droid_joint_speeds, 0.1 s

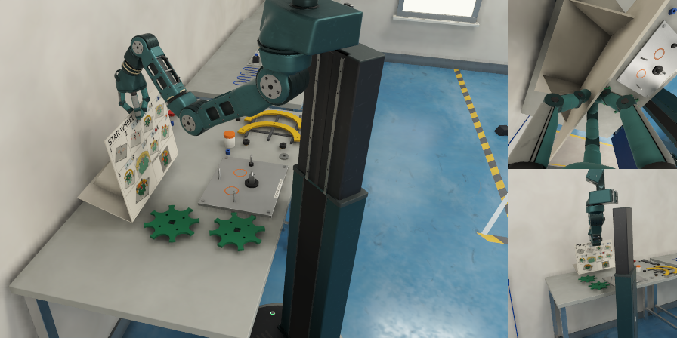R joints 67 49 90 13 -106 165, 304 -475 318, -7 6 -100, -71 70 9, 0, tips 0 -11 152, 6 3 151, -5 3 151. Torso joints 789. Base. Camera 739 900 1053, -45 -70 -56, -85 53 2

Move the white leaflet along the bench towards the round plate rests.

[-0.01, -0.01, 0.00, -0.01, 0.01, 0.00, 0.96, 0.000, 0.000, 0.000, 0.000, 0.000, 0.000, 0.000, 0.000, 0.000, 0.000, 0.000, 0.000, 0.00]
